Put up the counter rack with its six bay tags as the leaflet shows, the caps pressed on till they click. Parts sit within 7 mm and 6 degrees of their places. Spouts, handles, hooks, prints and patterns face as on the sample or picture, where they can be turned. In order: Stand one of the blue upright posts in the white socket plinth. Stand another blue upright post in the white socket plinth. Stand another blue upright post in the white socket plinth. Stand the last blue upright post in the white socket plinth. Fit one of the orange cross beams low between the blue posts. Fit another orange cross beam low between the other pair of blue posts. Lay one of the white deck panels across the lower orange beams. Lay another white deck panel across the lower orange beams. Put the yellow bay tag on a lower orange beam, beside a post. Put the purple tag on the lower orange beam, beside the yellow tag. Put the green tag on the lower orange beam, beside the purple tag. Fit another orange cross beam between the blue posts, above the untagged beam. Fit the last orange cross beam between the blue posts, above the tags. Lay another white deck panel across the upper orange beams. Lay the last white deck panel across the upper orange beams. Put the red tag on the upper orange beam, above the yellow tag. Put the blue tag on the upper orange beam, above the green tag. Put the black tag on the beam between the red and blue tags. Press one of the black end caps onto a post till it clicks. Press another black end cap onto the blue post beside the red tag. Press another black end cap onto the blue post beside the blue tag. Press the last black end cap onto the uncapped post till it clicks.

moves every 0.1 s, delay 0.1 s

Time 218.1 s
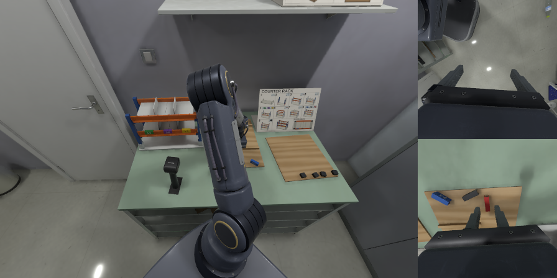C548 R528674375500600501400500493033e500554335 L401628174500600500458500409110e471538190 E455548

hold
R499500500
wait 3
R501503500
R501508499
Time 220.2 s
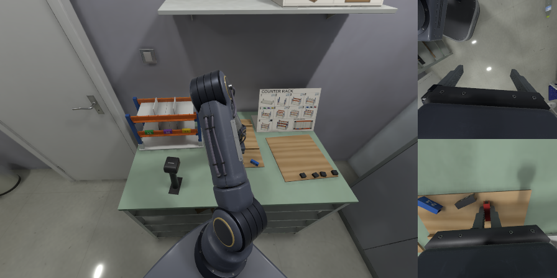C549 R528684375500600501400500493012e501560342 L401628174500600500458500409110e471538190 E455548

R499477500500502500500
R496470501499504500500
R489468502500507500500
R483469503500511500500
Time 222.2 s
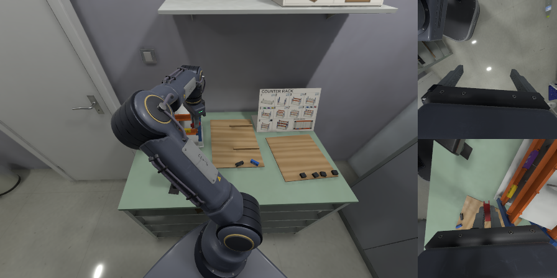C548 R481627386501600500452500588012e467556310 L401628174500600500458500409110e471538191 E455548

R478479512501519500500
R481483518501519501500
R485489525500519501500e496517523
R488495528500518501500
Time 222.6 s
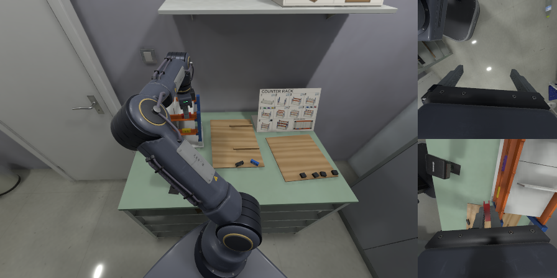C548 R473620393501600500478500598012e465561315 L401628174500600501458500409110e471538191 E455548

R492503526500515500500
R496508518500510500500
R499511509501505500500
R500510503
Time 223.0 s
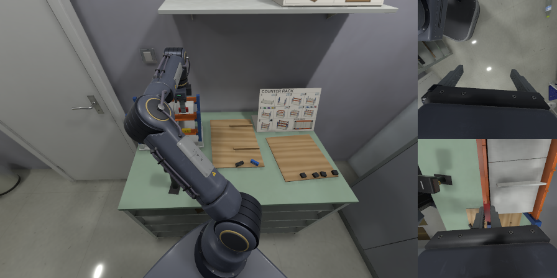C549 R470623401501600500494500600012e465567323 L401627174500600500458500409110e471538190 E455548

R500505500
R501501499
hold
hold
hold
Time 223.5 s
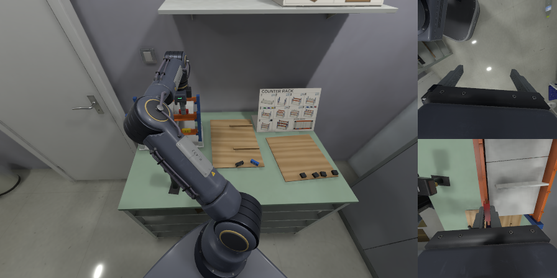C549 R470624401501600501494499600012e464567323 L401628174500600500458500409110e471538190 E455548

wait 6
R501501499
R501502499
R501505499
R501506499500500501500
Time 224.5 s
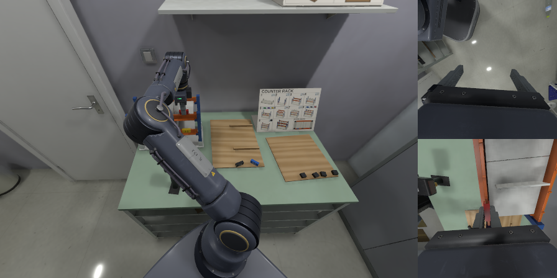C548 R470626401501600501494499600012e464568323 L401628174500600500458500409110e471538190 E455548

R500505499
R500503499
hold
R501500500
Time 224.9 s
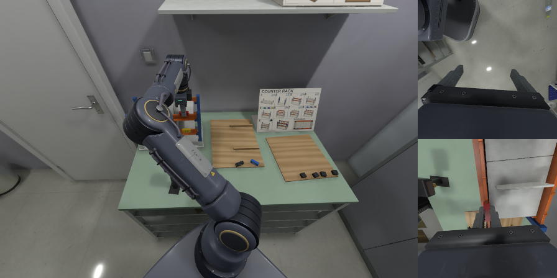C549 R470628401500600501494499600012e464568323 L401628174500600500458500409110e471538190 E455548

hold
hold
hold
R501503499
R501506499
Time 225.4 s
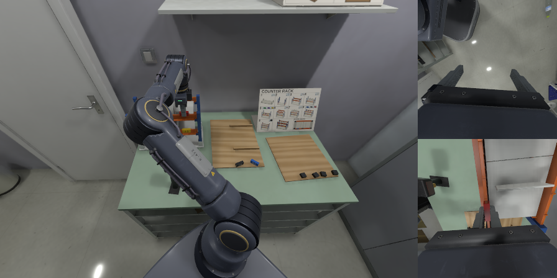C548 R470629401500600500494500600012e464568323 L401628174500600500458500409110e471538190 E455548

R501507499
R501506499
hold
hold
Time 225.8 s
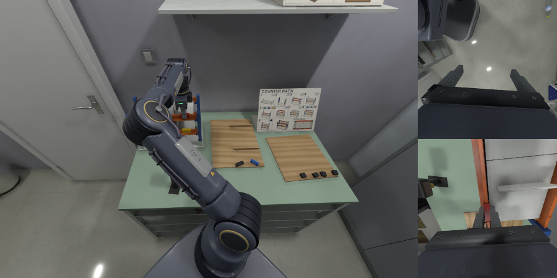C548 R470631401500600501494499600012e463569323 L401628174500600500458500409110e471538191 E455548

hold
R501501500500500500513
hold
hold
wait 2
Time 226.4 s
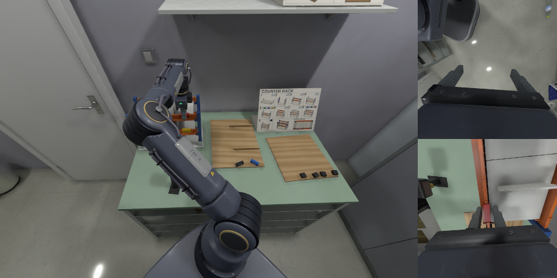C549 R470631401500600501494500600025e463569323 L401628174500600500458500409110e471538190 E455548

hold
R500495499
R500489499
R505482497500501500500e503495498
R514477495500503501500e505491496
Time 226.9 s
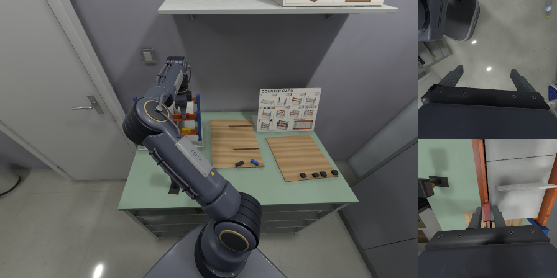C549 R471627401500600501494500600025e464568323 L401628174500600500458500409110e471538190 E455548

R526477491500505502500
R539483486501507502500
R545491483501508503508
R547498483501509503500e511486492
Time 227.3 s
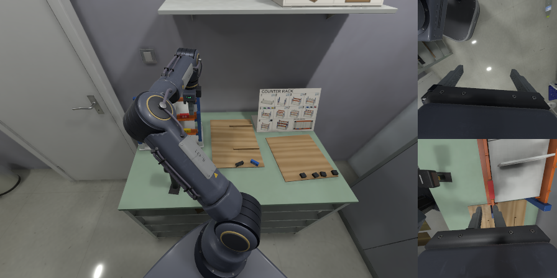C548 R485620396497600502504498600025e469560319 L401628174500600500458500409110e471538190 E455548

R546506484500510503500e509491497
R545513484500510502500
R544518484501509502500
R545525484501509502500
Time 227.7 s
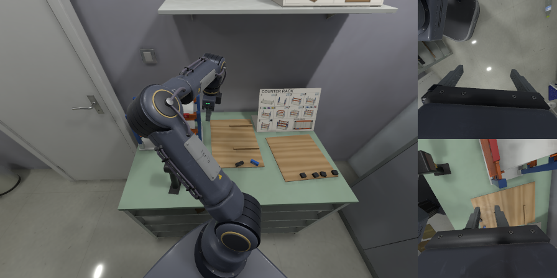C548 R504625390493600503518498598033e473556318 L401628174500600500458500409110e471538190 E455548

R543529485501509503500
R543532485500510503500e513500515
R542531485501510503500e514502518
R542531485501509502500
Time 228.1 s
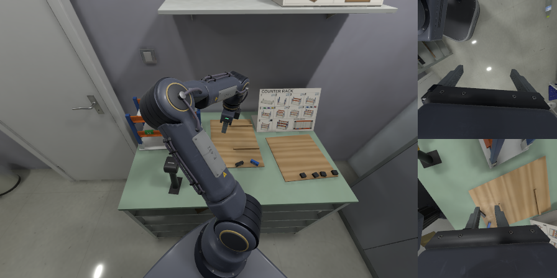C548 R522638383489599506531498595033e479556324 L401628174500600500458500409110e471538190 E455548

R542531485501509502500
R542531485501509503500
R542531485501509503500
R542531485501510503500e531509527
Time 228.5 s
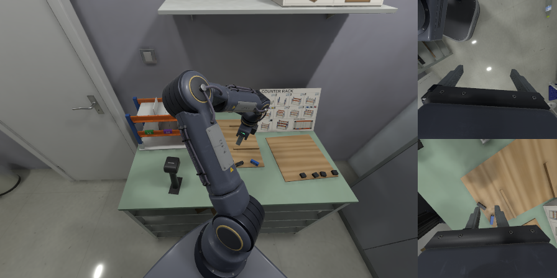C548 R540652377486599509544499590033e491557334 L401628174500600501458500409110e471538190 E455548

R542531485501510502500
R543532485501509502500
R537530487501508502500
R527527490500506502500
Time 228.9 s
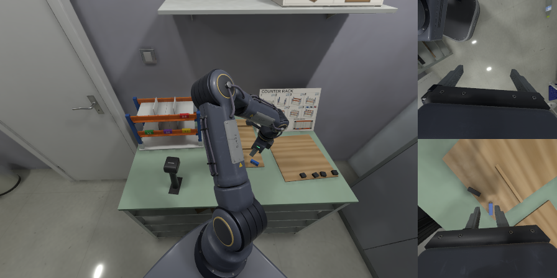C549 R557666371483598512556499583033e506562346 L401628174500600501458500409110e470538190 E455548

R516522494500504501500
R506516498
R500509500
Re498505503
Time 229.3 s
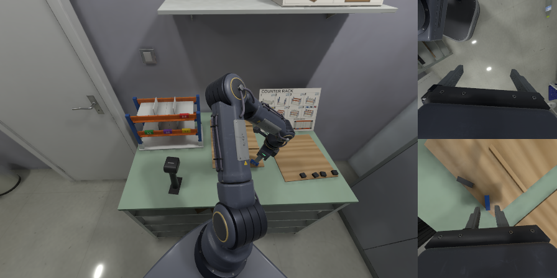C549 R561673370483598512559500581033e511567350 L401628174500600500458500409110e470538190 E455548

R500500499
hold
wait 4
R499499500
hold
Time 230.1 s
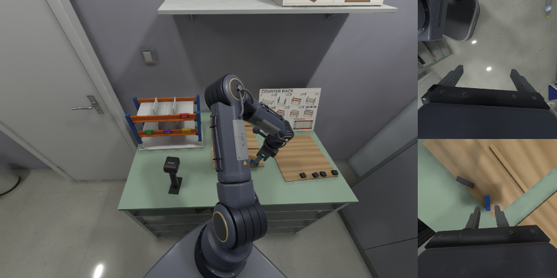C549 R561673370483598512559500581033e510568350 L401628174500600500458500409110e471538190 E455548

hold
hold
R499504500
R498508500
R498513501
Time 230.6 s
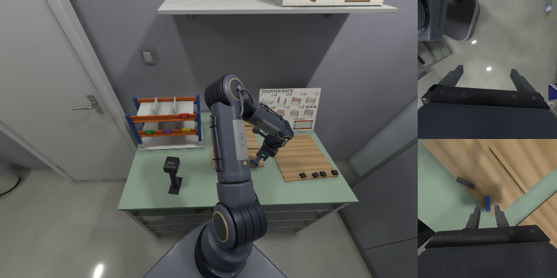C548 R560674370483598512559500581033e511568351 L401628174500600500458500409110e471538190 E455548

R497516502
R497518503
R497517502500500500467
R498512501
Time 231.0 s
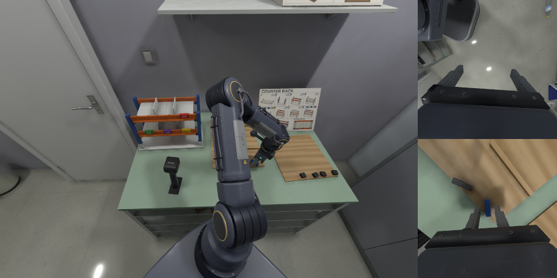C549 R559682371483598512559500581033e512573354 L401628174500600500458500409110e471538190 E455548

R498507500
hold
R500500500
hold
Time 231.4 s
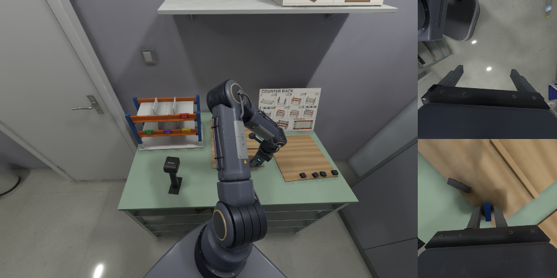C549 R559684372483598512559500581014e512574355 L401628174500600500458500409110e471538190 E455548

hold
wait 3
R500494499
R499487499e495493495
R496477499e491487491
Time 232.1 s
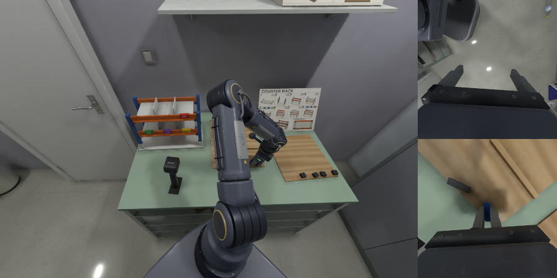C549 R558682372483598512559500581012e511573354 L401627174500600500458500409110e470538190 E455548

R491470500499498501500
R480470501498495501500
R468473502497492502500
R457476502495490502500
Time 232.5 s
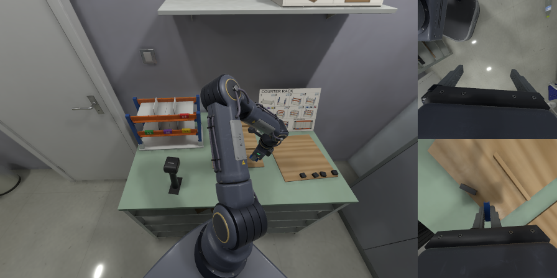C548 R552672372481598510555502584012e504564347 L401628174500600500458500409110e470538190 E455548

R451477503495488503500e468488479
R447478504495487503500
R447478503494487503500
R449478503494488503500
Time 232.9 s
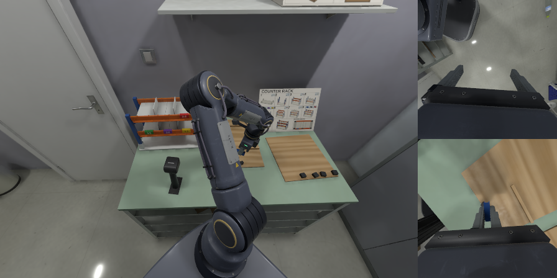C548 R532662373477597499539510591012e491559337 L401628174500600500458500409110e471538190 E455548

R448478503495487504500
R450479503495488503500
R449478503496488503500e480497482
R448478504497489502500
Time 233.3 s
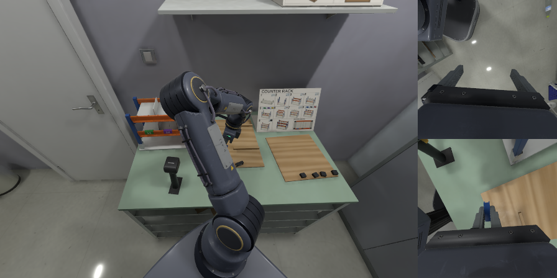C548 R507652375475596486519520596012e482557329 L401628174500600500458500409110e471538190 E455548

R450479504498491502500
R450479504499491502500
R451478504500492501500
R450478505501493500500
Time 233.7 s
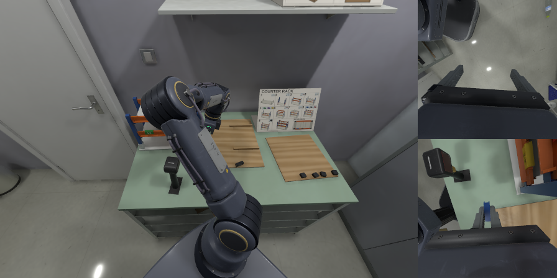C548 R489644377475595481507521597012e476555321 L401628174500600500458500409110e471538190 E455548

R449478506502494500500e483503483
R450479506504496499500
R449478506504496499500
R449478506505496499500
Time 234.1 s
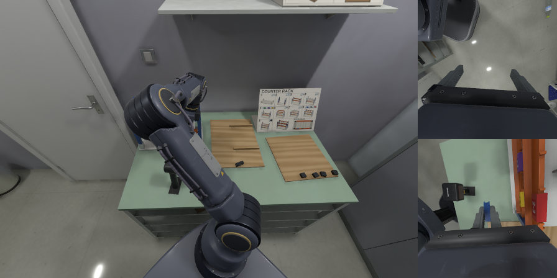C548 R467635379478596483500518598012e470557314 L401628174500600500458500409110e471538190 E455548

R451479506505496499500
R450479507505496499500
R451479507504496499500e487512500
R452480510504497500500e488514505
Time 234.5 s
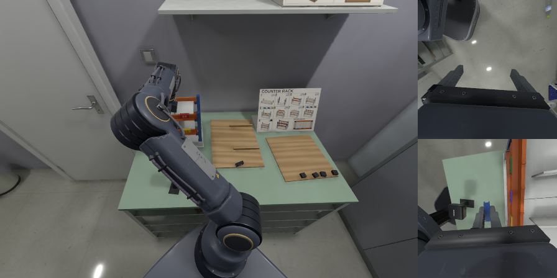C548 R445626382481597488494511599012e464560312 L401628174500600500458500409110e471538191 E455548

R456483515505498500500e491516512
R461488524506499501500e494520522
R468493532506501502500e498523530
R479501531505502503500e501521528
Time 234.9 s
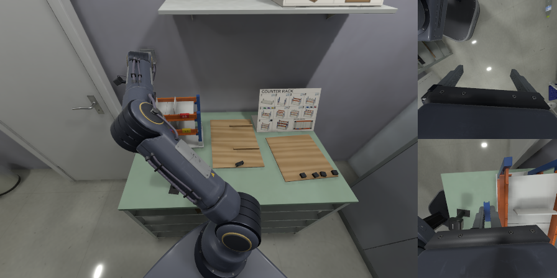C548 R426620392482598495492503600012e462569321 L401628174500600501458500409110e471538191 E455548

R487508524504502503500
R494511513
R499510505
hold
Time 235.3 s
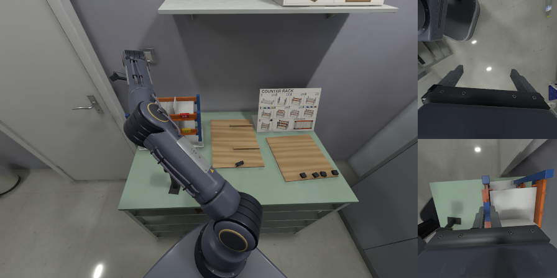C549 R422623398479598499494500600012e462573326 L401627174500600500458500409110e471538190 E455548

R502502500
hold
hold
R501499499
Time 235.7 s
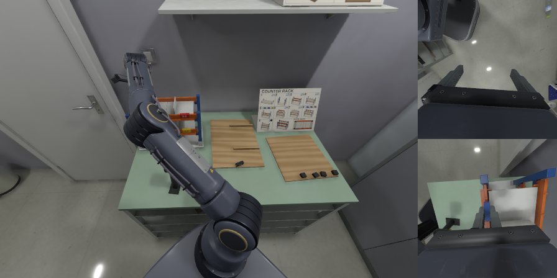C549 R422624398479598499494500600012e462573326 L401627174500600500458500409110e471538190 E455548

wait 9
R501501500
R501503500
R501505499
R500505499
R500504499
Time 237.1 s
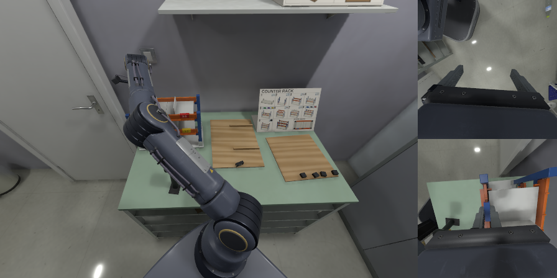C549 R422626398479598499494500600012e461574326 L401627174500600500458500409110e471538190 E455548

R501503500
hold
hold
hold
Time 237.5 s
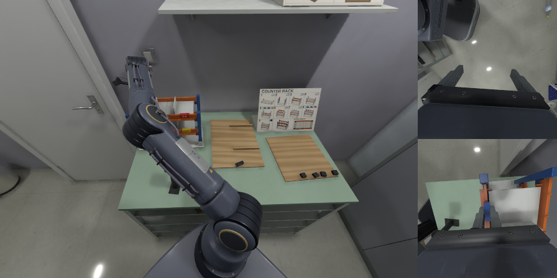C549 R422627398479598499494500600012e461574326 L401627174500600500458500409110e471538190 E455548

R501502499
R501506499
R500507499
R500506500
R501503500
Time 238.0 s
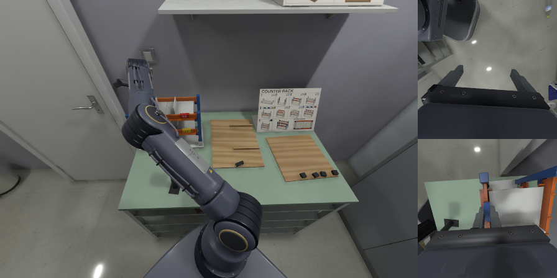C549 R422630398479598499494500600012e460574325 L401627174500600500458500409110e471538190 E455548

hold
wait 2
R501501500500500500513
hold
hold
